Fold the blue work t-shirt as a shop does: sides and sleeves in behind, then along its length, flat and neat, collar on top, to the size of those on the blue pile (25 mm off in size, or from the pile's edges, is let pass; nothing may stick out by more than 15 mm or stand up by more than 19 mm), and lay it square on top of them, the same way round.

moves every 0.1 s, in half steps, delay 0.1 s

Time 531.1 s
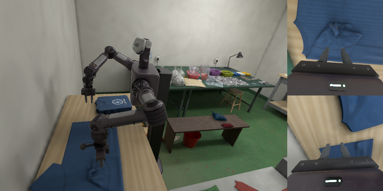C527 R397676528497600500599503512035e434574587 L458692390500600500475500597039e525589380

hold
R499502499 L500524503500500500484
R495504491500498500500 L499548504500498500500
R492506486 L499562504
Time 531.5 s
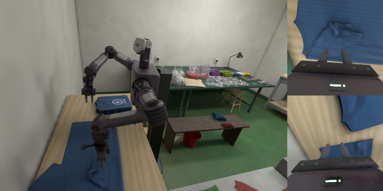C527 R397676527497600500599503512035e433574586 L459695391500600500475500597039e523591380

R490508481500498500500 L497562503
R488508479499496499500 L496554501
R488510479499496499500 L493542501
R488512479500496500500 L486526500
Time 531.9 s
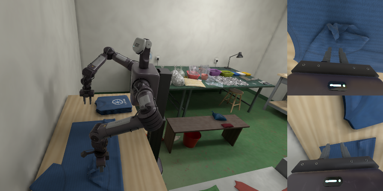C527 R394678522498600500599502514035e431576580 L458708391500600500474500597023e518598379

R485512479500496500500 L480514497
R485512479500496500500 L475506497
R488514479500496500497 L472500497
R486514480500496500500 L470498495
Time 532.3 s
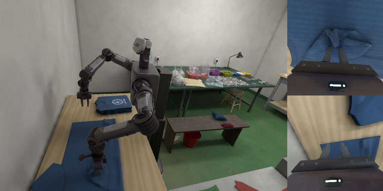C527 R391681517498600500598502517035e429579574 L453712390500600500474500597023e514603378

R488516481500496500500 L472498494
R488516481500496500500 L472498494
R488516481500496500500 L470496492
R486516483499496499500 L470498492
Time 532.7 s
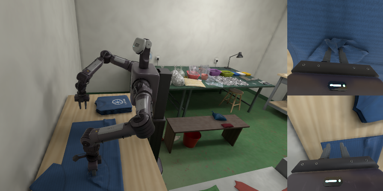C527 R388685512499600500598501520032e428582567 L446712388500600500474500597023e510608378

R486516483499496499500 L472498494
R488516484 L472498494
R489516486500496500500 L472498491
R488516484500496500500 L472500491
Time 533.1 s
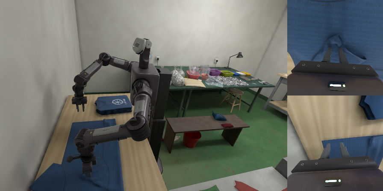C527 R384689508500600500597500523032e427586561 L439712386500600500474500597023e506613379

R488518484500496500500 L473500492
R488518487 L472500494
R488518487 L470500492
R488520487 L470498492
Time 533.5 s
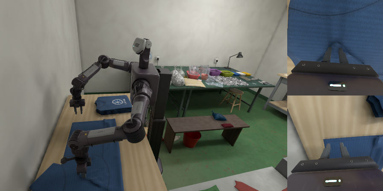C527 R381693505500600500597500525032e427590555 L432712384500600500474500597023e501617380

R488522487e501534469 L470496492499500501500
R489522488e503538466 L470496492499500504500
R489522488e501540469 L469492491497500508500
R490522490e503540469 L462480489496500513500
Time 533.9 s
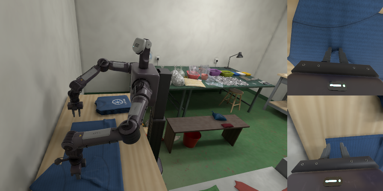C527 R378698501500600500597500526032e427597550 L425712381498600500474500597023e497619382

R490524493e506538466 L455468488495500515500
R490522493e511538465 L451454486495500518500
R490520493 L451446484495500518500
R496516496 L458452488495500515500
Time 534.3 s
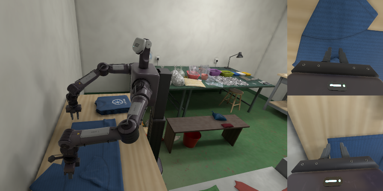C527 R375703499500600500597500525032e428604544 L415704378486599497475500597023e497618381

R497508497 L466462491497500511500
R500502500 L483476497
R503500503
hold
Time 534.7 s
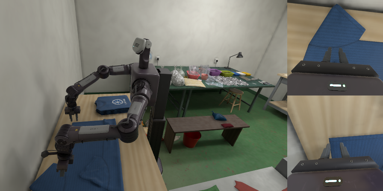C527 R374705497500600500597500526032e429606542 L409698376480598495475500597023e496617381

hold
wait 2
R504498504
R506498506
hold
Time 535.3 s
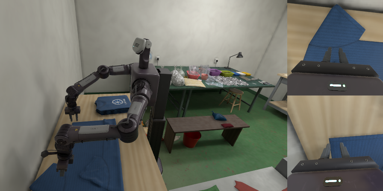C527 R374705498500600500597500525032e429606542 L409698376480598495475500597023e496617381

hold
hold
R504500504 L479498495499500504500
L458500491497500506503
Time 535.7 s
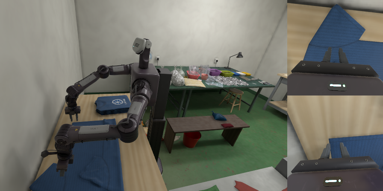C527 R374705498500600500597500525032e429606542 L408698376480598495475500597023e495618382

R504504504 L451502489497500506500
R504506504 L452504491498500507504
R504506504 L455506491498500507500
R504504504 L456506489498500507500
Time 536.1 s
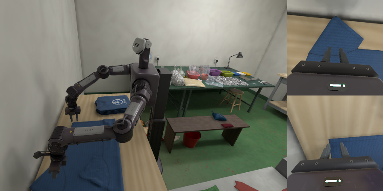C527 R374707498500600500597500525032e429607542 L397699373475597494475500597027e487621385

R506506503 L456508489498500507500
R506506503 L458510491498500507500
R504508504 L459510492496500507500
R503508503 L459512492496500507503
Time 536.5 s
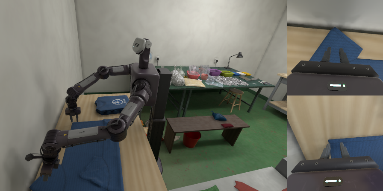C527 R374708498500600500597500525032e429608542 L387702370471595493475500597027e480624388

R506506503 L462514492498500507500
R504506504 L463520494498500507500
R504508504 L463524494498500507500
R506508503 L466526494498500507500
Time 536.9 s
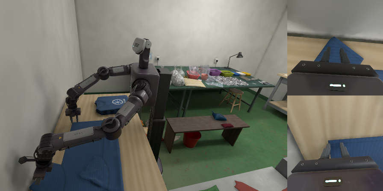C527 R374710498500600500597500525032e430610541 L378706368466594491475500597030e472626394

R506508503 L479524495
R504508504 L492516500
R504506504 L500510503
R506506503 L504508504
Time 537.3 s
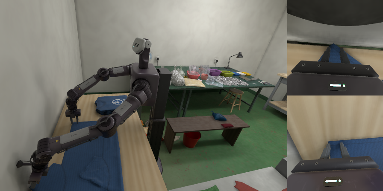C527 R374713498500600500597500525032e430611540 L373712367464593491475500597030e467627398

R507506504 L504506504
L504502504499500501497
R504502504 L506500503
hold
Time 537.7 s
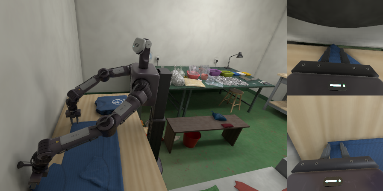C527 R374713498500600500597500525031e430612539 L373713367463592490475500597030e468628398

L504502501500500500496
hold
L503500503499500499503
hold
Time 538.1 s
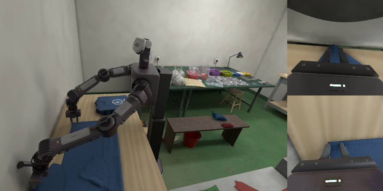C527 R374713498500600500597500525032e431612539 L374713367463592491475500597027e467628398

hold
hold
hold
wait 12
R507502504500500500495 L504502504500498500496
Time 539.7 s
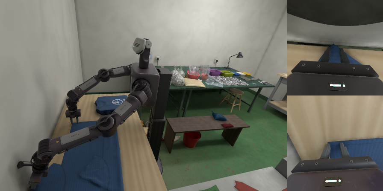C527 R374714498500600500597500525032e431612539 L373713367463593490475500597030e467628398

R510502504500500500490 L504502504500498500492
R511502506
R508502506500500500492 L504502504500500500490
R508502506 L504502501500500500496
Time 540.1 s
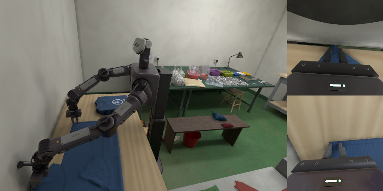C527 R375713498500600500597500525019e430612540 L373713367463592490474500597020e467628398

R510502504500500500495 L504502501501500499494
R510502504
R510504504500500500495 L504502504500500500495
R511502506
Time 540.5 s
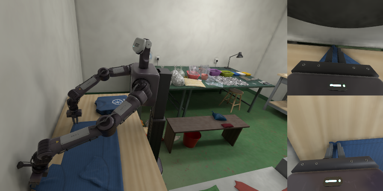C527 R376713498500600500597500525009e429611542 L373713367463593491474499597008e467628398

R511502506500500500495 L506502503499500499495
R511504506
hold
L506502503500500500500
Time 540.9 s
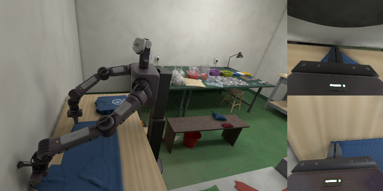C527 R377713499499600500597501525003e429610543 L373713367464593490474500597003e467628398

R507502504
L506502503500500500490
hold
hold
R507496504 L508484503
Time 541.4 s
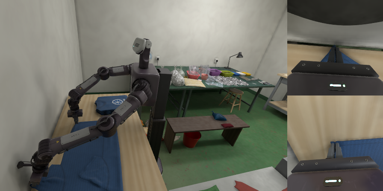C527 R377713499499600500597500525003e429610544 L373713367463592490474500597003e467628398

R508488506 L513464504
R508482506 L517448506e517478478
R511480506 L524442508
R514478506 L534436509
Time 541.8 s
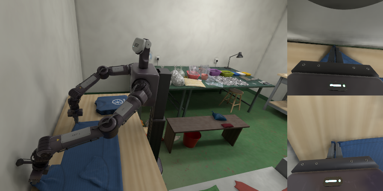C527 R378711499500600500597500525003e428607546 L376705367464593490474500597002e474624392

R514476506 L542432512
R514476506 L546432514
R515478507 L552436514
R520480506499500504500 L556440515500500503500
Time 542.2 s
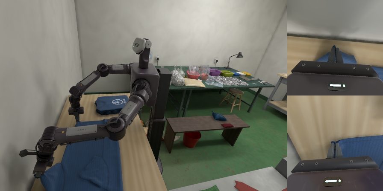C527 R380706500500600500597500525003e426603551 L384691370463593490474500597002e486619385

R521480507497500508500 L559442515500500506500
R521480507496500513500 L559444515498500507500
R521480507495500515500 L561446517498500507500
R523482506495500515500 L563452517498500507500
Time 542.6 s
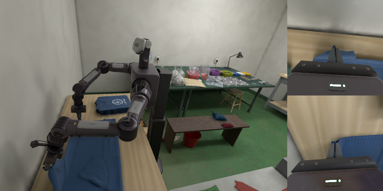C527 R384702501492600498596508525003e425598561 L397679372459591489474500597002e502611379

R524484508495500515500 L566458517498502510500
R524486508495500515500 L572466517498502510500
R525490506495500515500 L576472518498500510500
R527494508495500515500 L577486520498500510500e576434516
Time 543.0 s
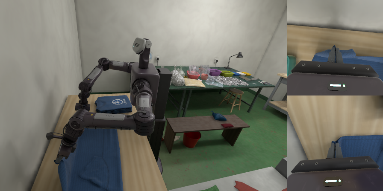C527 R389699502481598495595520525003e425596568 L412671376453588487475500597002e520595379

R525496509497500517500 L579500521497500508500
R524500508497500517500 L576512521498500510500
R525504506495500515500 L572524520500500508500
R524506508497500514500 L563530517498502507500
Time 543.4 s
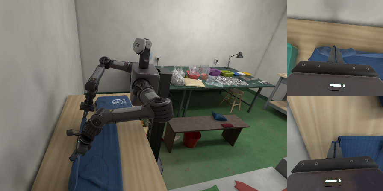C527 R395699503468595492591533524003e426595573 L428672380447584486474500597002e535582385

R518506507496500513500 L551528512498500507500
R510504504497500508500 L531516506
L511504503499500501500
hold
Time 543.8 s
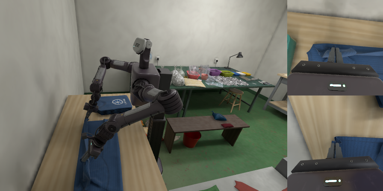C527 R398700504461592490589540523003e426596574 L437677382444582485474500597002e540578388

R501500501
hold
hold
hold
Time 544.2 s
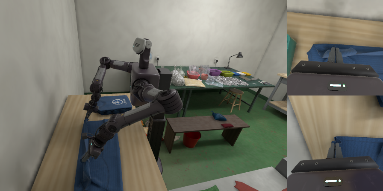C527 R398700504461592490589540523003e426596574 L437677382444582485474500597002e540578388

R501498501
hold
hold
hold
L503498503
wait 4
R507502502499500504500 L517510506500500503500
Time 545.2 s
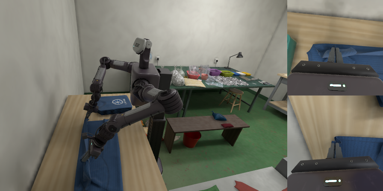C527 R398700504461592490589540523003e426596574 L437677382444582485474500597002e540578388

R513506504498500510500 L534526509500500506500
R517510506497500514500 L544534511497500508500
R517512506495500515500 L545538512497500508500
R517512506497500514500 L546540514498500510500
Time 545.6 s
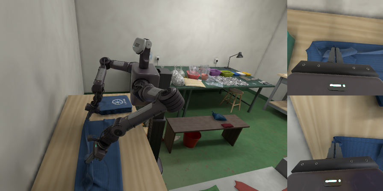C527 R400702504455588488585547522003e426598575 L444683384441579484474500597002e541576390

R515512505497500514500 L549540514498500510500
R515514505497500514500 L548540512497500508500
R515514505496500513500 L544542511498500507500
R513514504496500513500 L542544512498500507500
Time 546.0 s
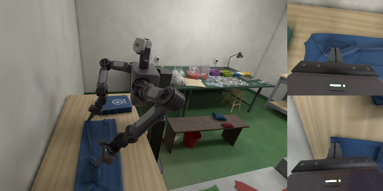C527 R403705505446583486580556521003e426601574 L454692386436575483474500597002e540577389

R510512504496500513500 L539544512498500507500
R510512504497500511500 L537542509498500507500
R508512503498500510500 L532540508497500506500
R506510503498500510500 L525534509499500504500
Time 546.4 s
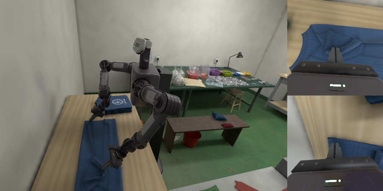C527 R405708505439577484575563519003e425605573 L462702388432571482474500597002e535584384

R504508501 L518526507499500504500
R504506501499498504500 L513520504
R503502503 L510514504
R503500503499500501500
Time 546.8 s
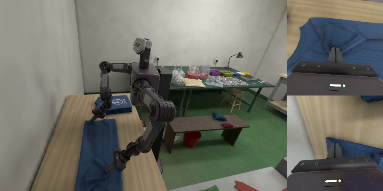C527 R406710505435574483572567519003e425606572 L465708389431570482475500597002e531589382

hold
hold
hold
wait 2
R499498501
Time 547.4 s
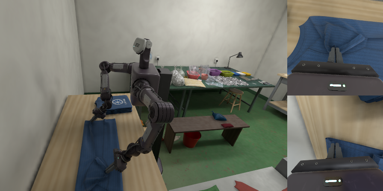C527 R406710506435574483572567519003e425606572 L466708389431570482475500597002e531589382

hold
hold
hold
R500498500500500500511 L501500501500500500512
R497496500500500500521 L501500501500500500527
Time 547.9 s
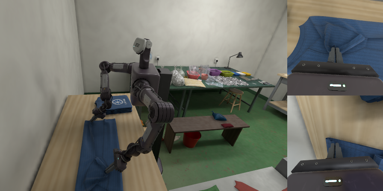C527 R406710505435574483572567519003e425606572 L466708389431570482474500597002e531589382

R496492501
R494490500500500500527 L503498503500500500537
R494492500
R496494501 L501498501499500501528
